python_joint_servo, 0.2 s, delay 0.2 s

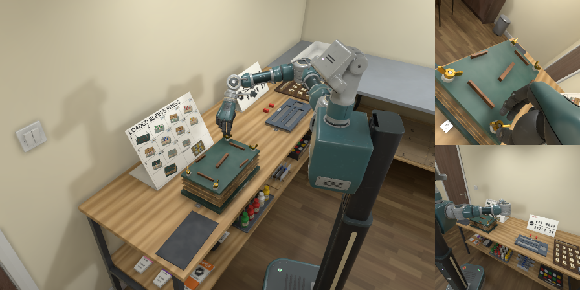R joints 96 75 -106 96 -53 66 105, 466 -298 168, 0 0 -100, 10 99 0, 17, tips 14 30 125, 23 63 125, 6 63 125, -10 41 66, -22 40 59. Torso joints 715. Base. Camera 190 928 1062, 21 -76 -61, -97 -26 0
arm.servo_j([1.671, 1.313, -1.842, 1.668, -0.933, 1.160, 1.834])
arm.gripper.move(0.017)
arm.move_thumb(0.014, 0.030, 0.125)
arm.move_index(0.023, 0.063, 0.125)
arm.move_middle(0.006, 0.063, 0.125)
arm.move_ring(-0.010, 0.041, 0.066)
arm.move_little(-0.022, 0.040, 0.059)
torso.move(0.715)
base.move(0.000, 0.000, 0.000)

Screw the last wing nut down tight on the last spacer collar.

arm.servo_j([1.701, 1.126, -1.906, 1.472, -0.853, 1.492, 1.326])
arm.move_thumb(0.015, 0.031, 0.124)
arm.move_little(-0.021, 0.040, 0.060)
